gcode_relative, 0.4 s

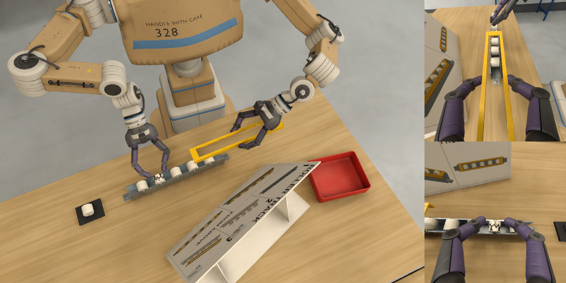R 505 -206 98, 70 8 -71, 12 -99 1, 33, tips 0 -25 146, 0 25 146. L 475 63 107, 11 -81 -57, -99 -13 -1, 38, tips 0 27 145, 0 -27 146. Base. Camera 943 -118 1024, -46 10 -88, 27 96 -4

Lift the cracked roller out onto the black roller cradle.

T1 G91 G1 X0.0 Y0.1 Z-1.5 A0.0 B0.0 C0.0 S33.6
T2 G91 G1 X-0.7 Y1.0 Z0.5 A0.0 B0.0 C0.0 S22.9
